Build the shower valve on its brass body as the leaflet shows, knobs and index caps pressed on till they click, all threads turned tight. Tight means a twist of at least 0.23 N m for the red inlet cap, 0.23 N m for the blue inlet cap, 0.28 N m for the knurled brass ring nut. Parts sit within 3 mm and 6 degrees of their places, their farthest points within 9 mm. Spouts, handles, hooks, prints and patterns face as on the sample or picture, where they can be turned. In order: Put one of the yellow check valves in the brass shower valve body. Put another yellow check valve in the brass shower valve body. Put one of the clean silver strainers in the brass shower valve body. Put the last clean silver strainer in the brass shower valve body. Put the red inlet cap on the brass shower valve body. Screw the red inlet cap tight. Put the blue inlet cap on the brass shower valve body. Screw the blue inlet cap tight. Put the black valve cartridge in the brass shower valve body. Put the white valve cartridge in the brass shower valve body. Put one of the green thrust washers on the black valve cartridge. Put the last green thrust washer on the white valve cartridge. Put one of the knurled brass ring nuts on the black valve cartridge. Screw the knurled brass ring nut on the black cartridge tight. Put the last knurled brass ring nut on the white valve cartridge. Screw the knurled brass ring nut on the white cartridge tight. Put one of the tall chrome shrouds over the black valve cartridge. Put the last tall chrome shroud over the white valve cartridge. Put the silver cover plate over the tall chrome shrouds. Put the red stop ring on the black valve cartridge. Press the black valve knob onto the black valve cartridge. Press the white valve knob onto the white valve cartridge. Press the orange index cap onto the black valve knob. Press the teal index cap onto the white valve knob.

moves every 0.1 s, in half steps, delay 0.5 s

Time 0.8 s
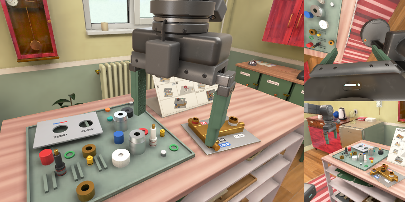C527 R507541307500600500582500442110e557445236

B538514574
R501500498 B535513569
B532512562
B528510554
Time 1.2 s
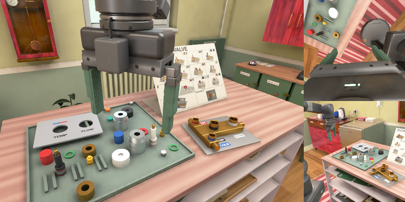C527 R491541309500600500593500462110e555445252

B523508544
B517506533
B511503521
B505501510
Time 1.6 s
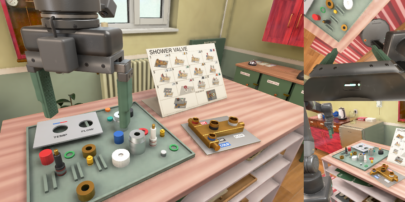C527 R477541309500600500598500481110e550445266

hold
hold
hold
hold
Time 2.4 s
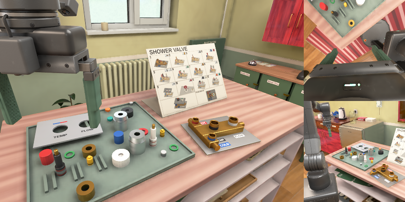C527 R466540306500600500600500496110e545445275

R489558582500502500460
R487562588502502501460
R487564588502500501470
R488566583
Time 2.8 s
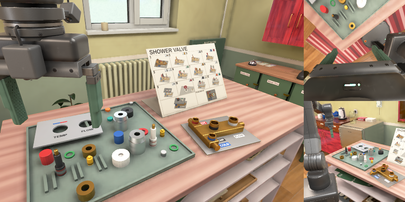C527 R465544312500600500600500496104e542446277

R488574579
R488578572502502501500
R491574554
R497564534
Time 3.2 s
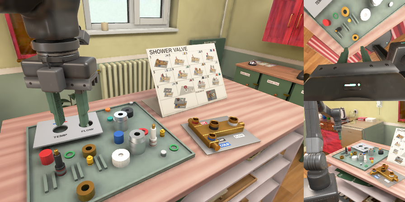C527 R462557329500600500600500495030e530450285

R501550517
R500536507
R500518500
R501506498
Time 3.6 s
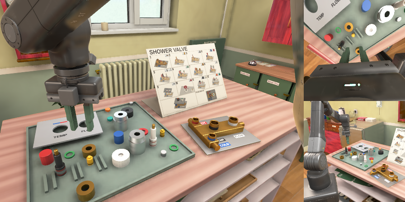C527 R459572345500600500600500495030e517457296

hold
R503500499
hold
hold
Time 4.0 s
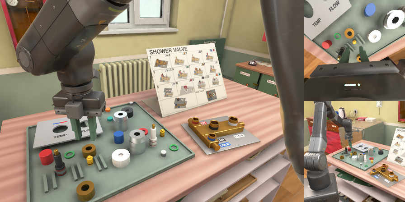C527 R459582349500600500600500495030e510462302

hold
R504500498
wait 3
R501526498
R501548498
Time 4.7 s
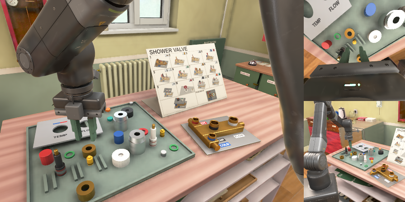C527 R459582349500600500600500495030e510463302

R500558500
R502556501
R503552499
R503546499
R501534498
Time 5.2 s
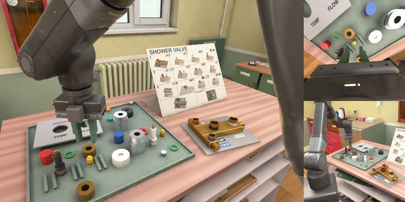C527 R459585349500600500600500495030e509463302

R503520499
R503508499
hold
R501502498
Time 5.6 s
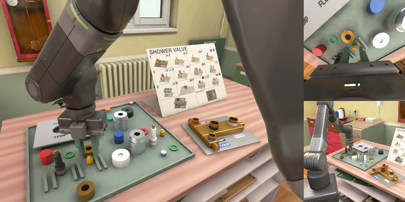C527 R459597349500600500600500495030e503469306

R501502498500500500470
hold
hold
hold
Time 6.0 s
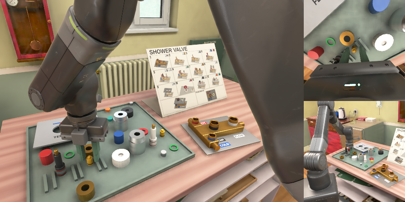C527 R459601349500600500600500495030e501471307

hold
hold
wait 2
R506478499
R514456500
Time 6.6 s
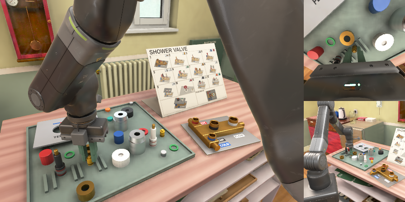C527 R459601349500600500600500495016e501471307

R543448500
R569456501
R593468502
R605480501
R610488501
R610492504
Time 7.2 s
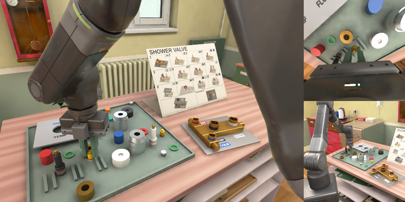C527 R461595349500600500600500495016e504468306

R610496508
R611496514498502499500
R609496520
R608496526
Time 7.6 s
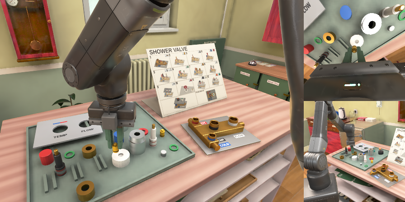C527 R478588349500600500600500495016e517459304

R605496534
R605496541
R602496546
R599496549
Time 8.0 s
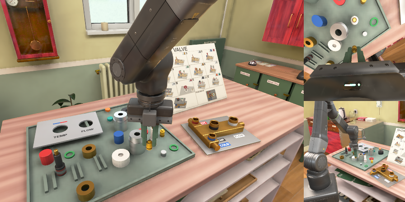C527 R504587351500600499600500494016e529454304

R597498553
R594502553
R583508548
R565514539
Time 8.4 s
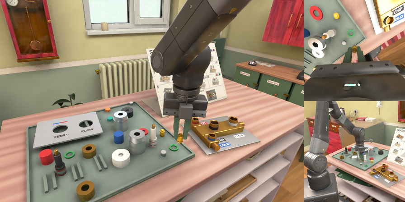C527 R527586359499600499600501494016e540452307

R541522522
R519524511
R505516503
R500506500
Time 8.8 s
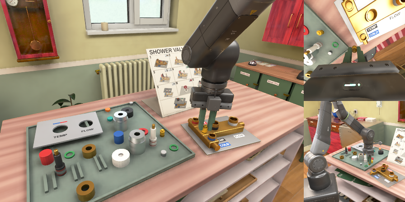C527 R547585370499600499600501494016e548453314

hold
R501502498
hold
hold
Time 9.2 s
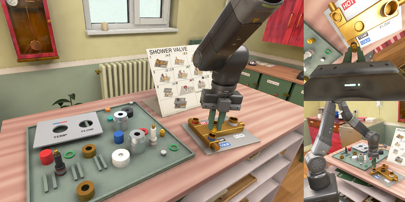C527 R555589374500600499600500494016e552456320

hold
R499502497
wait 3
R499504497
R498506496
R498514496502500501500
R499520497
R501520498
R501516498
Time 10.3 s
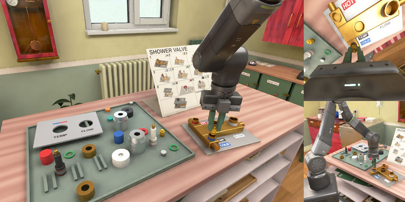C527 R554590374500600499600500494016e551456321

R501516498
R501516498
R501514498
R501516498
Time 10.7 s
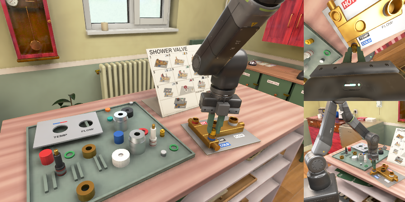C527 R554592374500600500600500494016e551457323

R501518498
hold
R501520498
hold
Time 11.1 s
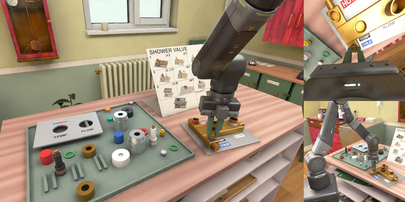C527 R554595374500600500600500494016e550458325

hold
R501514498
R501510498
R501506498
R501502498500500500510
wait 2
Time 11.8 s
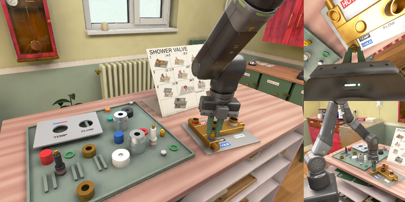C527 R554595374500600500600500494016e550458325

hold
R501498498
R498478499
R491458499
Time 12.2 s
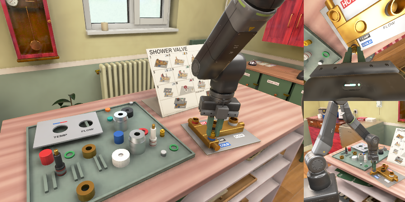C527 R554595374500600500600500494016e550458325

R465450506500504500500
R436454513500508500504
R412464521500508500500
R401474523500508500500
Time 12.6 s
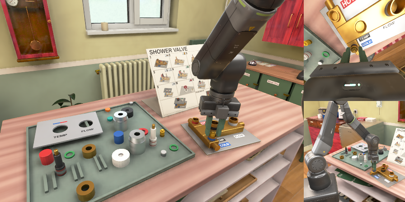C527 R554594374500600500600500494026e550458325

R395482524499508502500
R396486522499508502500
R410494519500508500500
R428502514500508500500
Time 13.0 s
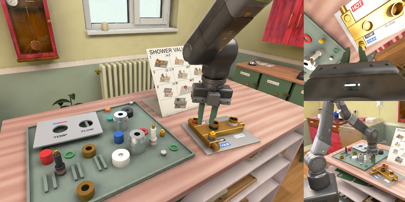C527 R544584376500600500600500490026e549454317

R453510509
R473516504501504503500
R490512501
R498506499
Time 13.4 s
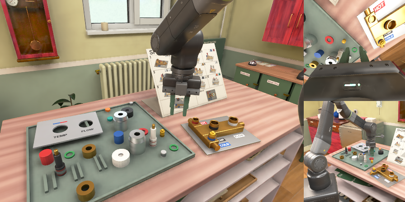C527 R522580381500600500599500484030e540456317

hold
hold
R504524498
R502546497
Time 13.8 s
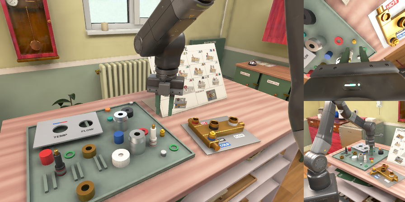C527 R513582383500600500598500480030e534459320

R501558498
R501556498
R503552499
R501544498
R501532498
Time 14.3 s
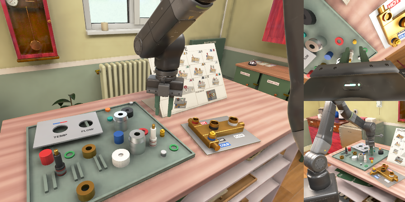C527 R513582384500600500598500480030e533460321

R502520497
R502510497
hold
hold
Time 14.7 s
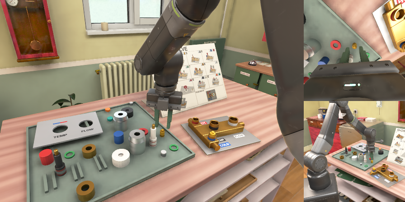C527 R513596383500600500598500480030e529465327

R503500499500500500470
hold
hold
hold
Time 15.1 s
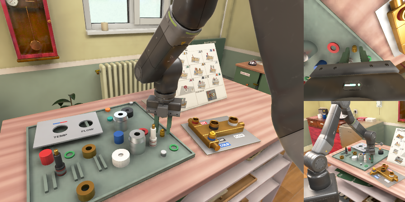C527 R513600383500600500598500480030e528468330

hold
hold
hold
hold
R503480499
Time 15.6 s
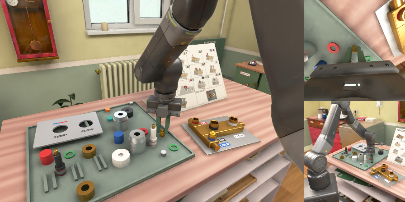C527 R513600383500600500598500480016e528468330

R509460501
R528448509
R549448521
R571458530
R584472537
R589482540
R587490539
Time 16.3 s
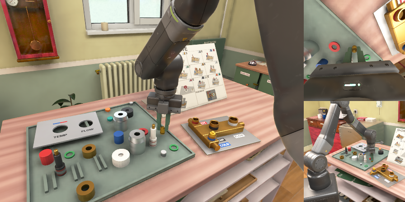C527 R513596384500600500598500480016e529466328

R576500534
R563510525501502498500
R539518514
R517522507
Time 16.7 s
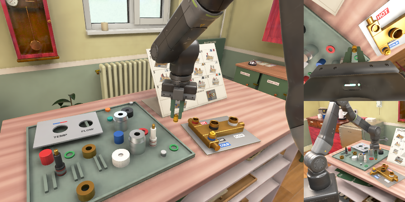C527 R527587390499600500598501480016e539462327

R504516501
hold
hold
hold
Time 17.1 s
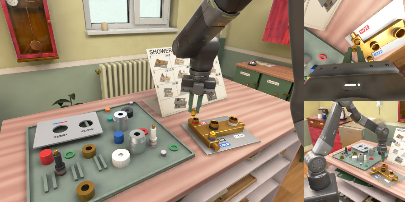C527 R543587397499600500598501480016e546463332

R499504497
R499506497
R501514498
R501520498
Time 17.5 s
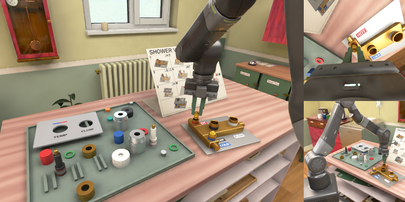C527 R545590398500600500598500479016e547465334

R501520498
R499516497
R501516498
R501516498
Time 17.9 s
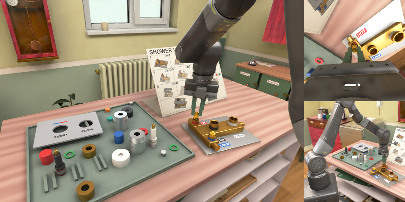C527 R545590398500600500598500479016e547465334

R501514498
R499514497
R499516497
R499518497
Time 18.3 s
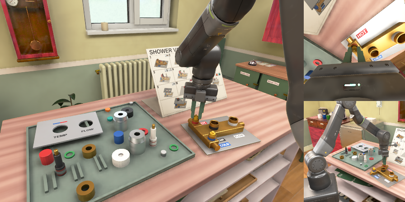C527 R545594398500600500598500479016e546466336

hold
hold
R501514498
R501510498
R499506497
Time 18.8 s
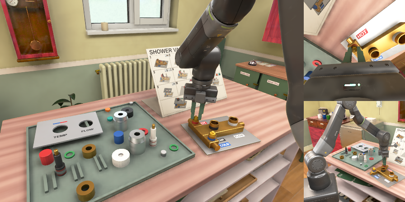C527 R545594398500600500598500479016e546467337

R499502497500500500510
hold
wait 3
R502500497
R502496497
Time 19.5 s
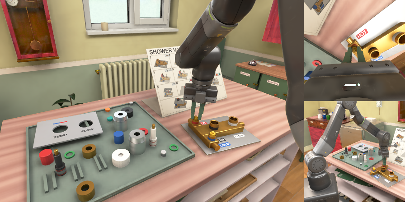C527 R545594398500600500598500479016e546467337

R501478498
R497458501500498500500
R481442504500492500500
R457438510500484500500
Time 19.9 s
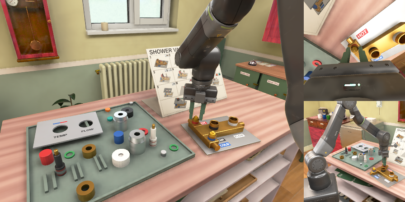C527 R545595398500600500598500479026e546467337

R431450517500478500500
R412468523500478500500
R403486527500478500500
R400496527500480500500
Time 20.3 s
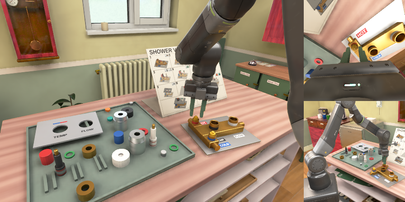C527 R545590398500600500598500480026e547465334

R400504524500480500500
R400508524500478500500
R402508528501478503500
R402508531501478503500
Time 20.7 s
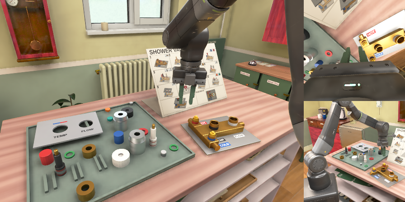C527 R532579402500600500600500494026e542463330

R403508534500478500500
R405508538500480500500
R410508546502480501500
R418510554502480501500
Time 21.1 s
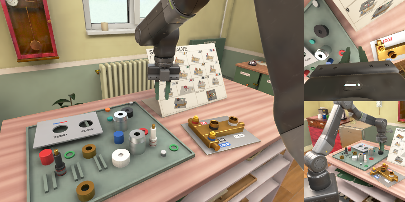C527 R510579408501600500600499510026e531469334

R431518567501478503500
R448528574501478503500
R468542558502478501500
R484552535502480501500
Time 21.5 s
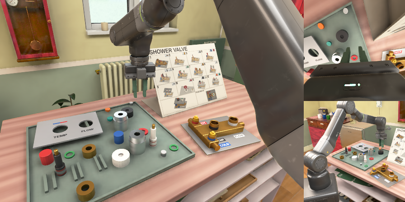C527 R488581416501600499597499525026e519480340

R494546516502484501500
R499534504500488500500
R501516498
R501504498502498501500
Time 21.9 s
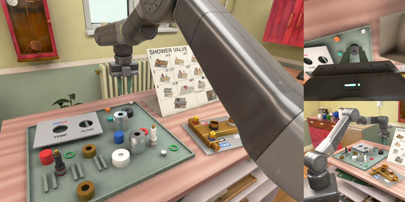C527 R473584430500600499591500540026e510499349

hold
hold
hold
hold
